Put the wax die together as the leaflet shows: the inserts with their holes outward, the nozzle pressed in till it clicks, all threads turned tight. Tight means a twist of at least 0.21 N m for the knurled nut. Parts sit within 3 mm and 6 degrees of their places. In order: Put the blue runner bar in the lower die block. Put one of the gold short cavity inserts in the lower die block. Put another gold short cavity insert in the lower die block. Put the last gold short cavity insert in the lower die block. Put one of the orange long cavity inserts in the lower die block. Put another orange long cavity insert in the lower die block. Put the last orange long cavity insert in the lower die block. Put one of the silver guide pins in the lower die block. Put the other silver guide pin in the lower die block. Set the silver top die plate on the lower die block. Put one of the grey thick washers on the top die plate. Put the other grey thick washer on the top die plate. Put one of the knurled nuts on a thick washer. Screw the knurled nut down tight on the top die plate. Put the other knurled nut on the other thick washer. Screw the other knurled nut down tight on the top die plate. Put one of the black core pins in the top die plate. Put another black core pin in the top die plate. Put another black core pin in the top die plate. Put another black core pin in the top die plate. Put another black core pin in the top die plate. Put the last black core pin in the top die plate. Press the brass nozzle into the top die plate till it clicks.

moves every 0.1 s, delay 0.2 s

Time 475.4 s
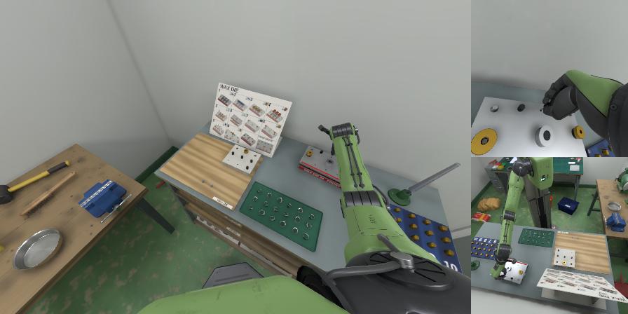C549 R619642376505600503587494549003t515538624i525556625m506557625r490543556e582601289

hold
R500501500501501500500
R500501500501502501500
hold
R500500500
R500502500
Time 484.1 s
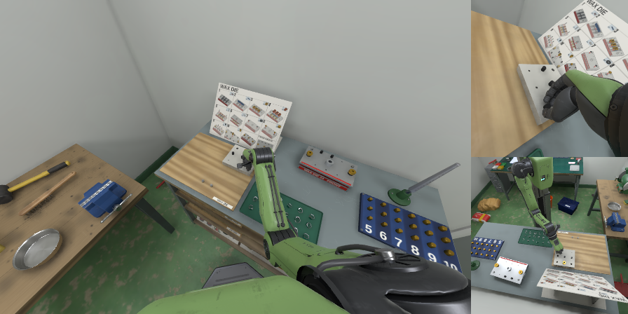C549 R511653364500600500482500598010t515534624i524559625m507559625r490540566e529627272

Rt500499500i500495500m500501500
Rt500503499i500499499m500499499
Rt501510497i499499498m499497498r500500499
Rt502513496i499498498m499495498r500500497
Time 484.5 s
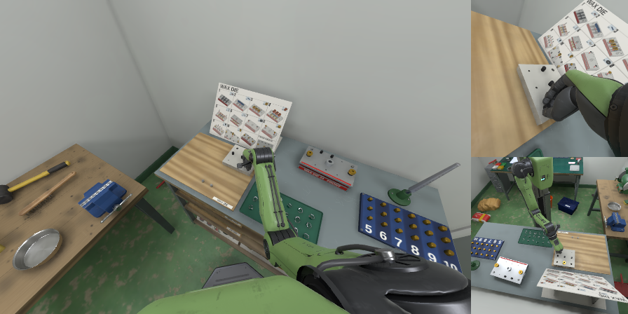C549 R511653364500600500482500598007t515533625i524555626m507557625r490540566e529627272

Rt501509498i499497499
Rt501508498i499495499r500500497
Rr500500497
hold
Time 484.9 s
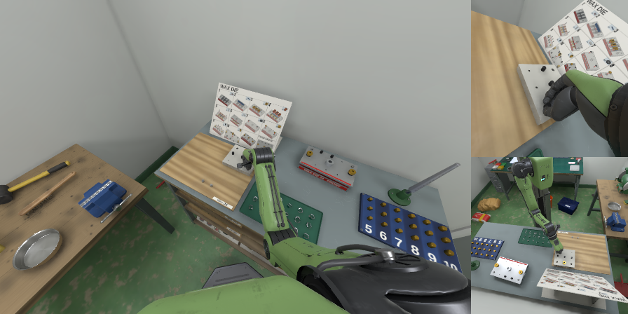C549 R511653364500600500482500598005t515536624i524556625m506556625r490540563e529627272

Rr500500497
R500498500
R500490500r500501497
R500479500
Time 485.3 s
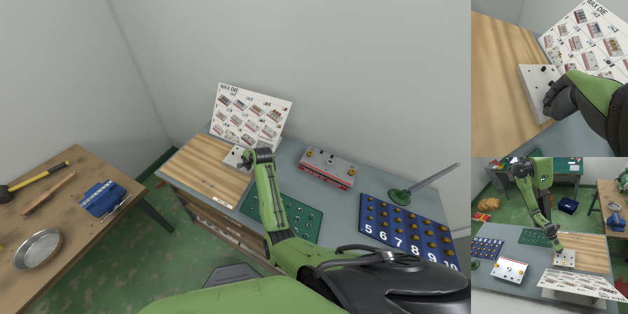C549 R511653364500600500482500598004t515536624i524556625m506556625r490540560e529627272

R503468501500501500500
R509462502500503500500r500501498
R525464504500509499500
R540469506501515499500
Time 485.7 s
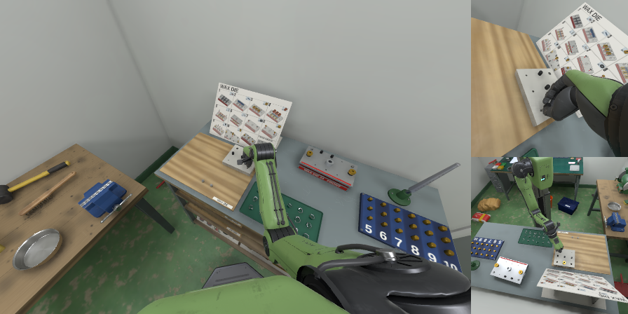C549 R512643364500600500483500598004t515536624i524556625m506556625r490541557e529625276

R549475507501518499500
R551481506500519499500
R551487504499519499500
R551493503499520498500
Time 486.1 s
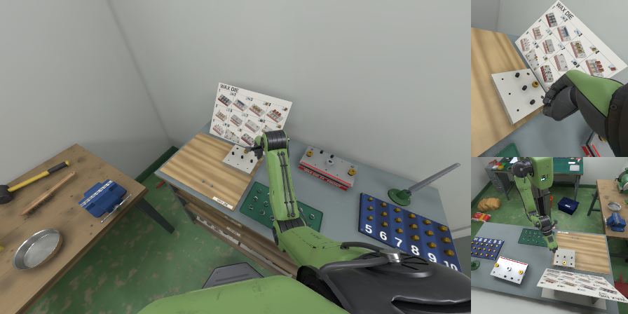C549 R528631366501600501503499600004t515536624i524556625m506556625r490542556e542623282

R551499503498519498500
R551503503497519498500
R552506502497519498500
R552507502498519498500
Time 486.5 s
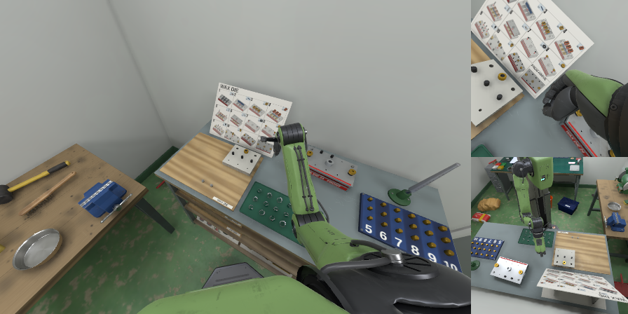C549 R548629367503600499530500595004t515536624i524556625m506556625r490542556e556619284

R553508502498519498500
R553507502498520498500
R554506502499520498500
R554504503500519498500
